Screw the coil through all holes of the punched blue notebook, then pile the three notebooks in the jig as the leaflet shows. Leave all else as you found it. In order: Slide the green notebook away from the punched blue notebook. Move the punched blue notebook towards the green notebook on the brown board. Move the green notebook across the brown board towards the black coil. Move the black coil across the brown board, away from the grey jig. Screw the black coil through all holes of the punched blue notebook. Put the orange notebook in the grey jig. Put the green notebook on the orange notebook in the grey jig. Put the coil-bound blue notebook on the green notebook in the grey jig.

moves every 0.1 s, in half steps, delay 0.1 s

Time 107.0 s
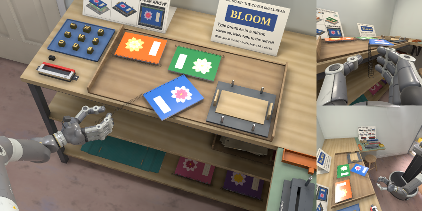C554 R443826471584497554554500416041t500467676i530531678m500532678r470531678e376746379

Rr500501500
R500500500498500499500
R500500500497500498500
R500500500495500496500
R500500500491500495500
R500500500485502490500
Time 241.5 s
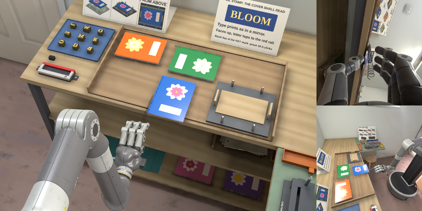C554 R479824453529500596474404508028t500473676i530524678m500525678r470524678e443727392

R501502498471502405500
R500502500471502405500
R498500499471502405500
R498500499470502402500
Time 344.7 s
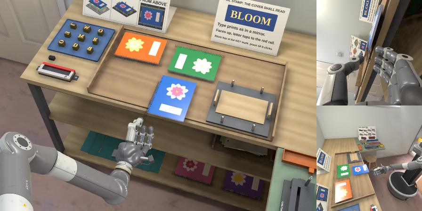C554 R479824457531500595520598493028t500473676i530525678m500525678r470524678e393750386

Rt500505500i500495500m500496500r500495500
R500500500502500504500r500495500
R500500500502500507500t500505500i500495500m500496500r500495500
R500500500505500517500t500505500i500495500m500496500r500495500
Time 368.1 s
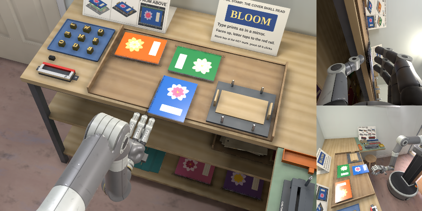C554 R481824461532500595508400497028t500474676i530524678m500525679r470524678e463726386

R498500499464502400500e414500528
R498500499466502401500
R500502500466502401500
R500502500466502401500
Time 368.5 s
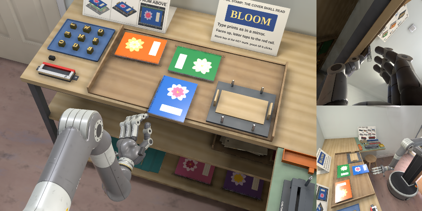C554 R481824461531500595437425521028t500474676i530524678m500525679r470524678e445726392

R498502499466502399500
R498500499466502399500
R498502499466502401500
R501502498466502401500
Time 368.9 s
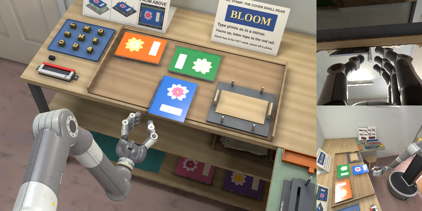C554 R481824461531500595405498531028t500474676i530524678m500525679r470524678e427731394

R501502498467502400500
R498502499466502399500
R500502497464502400500
R500502497466502401500e443534485
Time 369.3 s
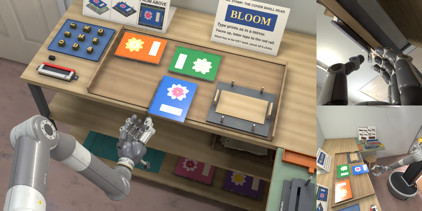C554 R481824461531500595434572522028t500474676i530524678m500525679r470524678e411738392

R501502498467502400500
R501502498467502400500
R498502499468502408500
R498502499481502444500
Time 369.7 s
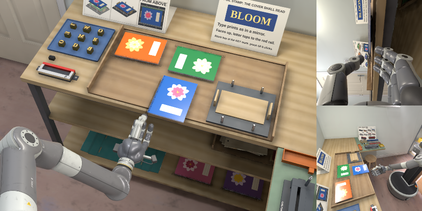C554 R481824461531500595503600499028t500474676i530524678m500525679r470524678e398747388

R501502498495502481500
R501500498500500497500
R500500500
hold
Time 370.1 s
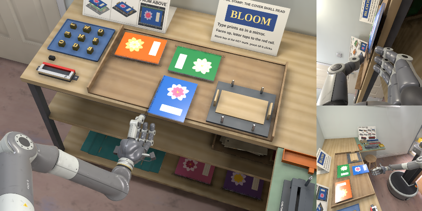C554 R481824460532500595520598493028t500474676i530524678m500525679r470524678e394750386

Rt500504500i500497500m500495499r500496500
Rt500505500i500496500m500494499r500495500
R500500500500500503500i500496500
R500500500502500504500t500505500i500496500m500495500r500495500
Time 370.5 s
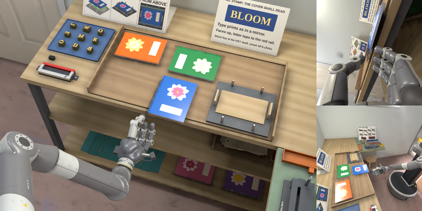C554 R481824461532500595520598494020t500477676i530521678m500521678r470521678e394750386

R500500500502500507500t500505500i500496500m500496500r500495500
R500500500504500514500i500496500m500496500r500495500
R501500498509500527500t500505500i500496500m500495500r500495500e517486508
R501500498520500559500t500504500i500496500r500495500
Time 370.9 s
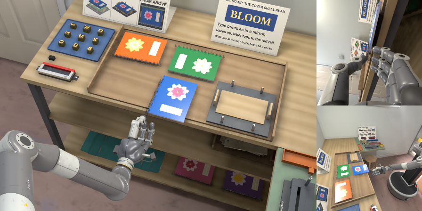C554 R481824461532500595511599497011t500481676i530517678m500516678r470516678e395749387

R500500500530500588500t500499500i500496500m500501500r500495500
R502500501534500599500t500499500i500496500m500501500r500495500e555458521
R502500501534500599500i500496501r500495500
R502498501534498599500i500496500r500496500
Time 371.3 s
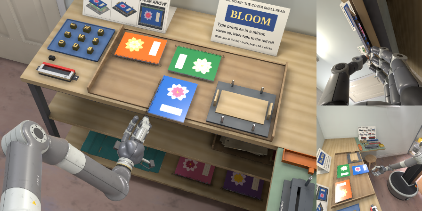C554 R481824461533500595448584518011t500482676i530513678m500517678r470510678e404742391

R500498500534498601500i500495500
R502500501534498601500t500503499i500499499m500498499e577462510
R502500501534498599500t500507498i500498499m500496499r500498499
R503500500534498601500t500510496i500497498m500494498r500496498
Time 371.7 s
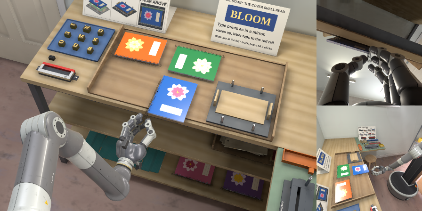C554 R481824461532499595407517532011t500482676i530509678m500516678r470507678e418734393

R500500500533498600500m500494498
R502500501533498600500t500508497i500497499m500492498
R503500500534498601500r500498499
R501500498534498601500
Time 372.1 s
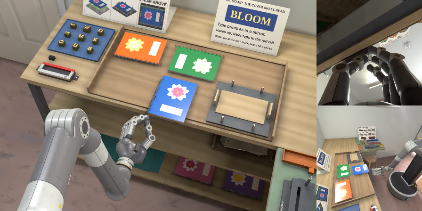C554 R481824461532500595424440526008t500485675i530506676m500517678r470504676e435728393

R503500500534498599500m500491497
R502500501534498599500
R500502500533498600500
R501502498534498601500e574504472
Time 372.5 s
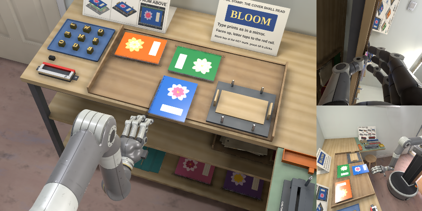C554 R481824461533500595489401503007t500486675i530505676m500517679r470503676e454726389

R501502498534498601500
R501502498533498600500
R501502498534498599500
R500502500536498600500
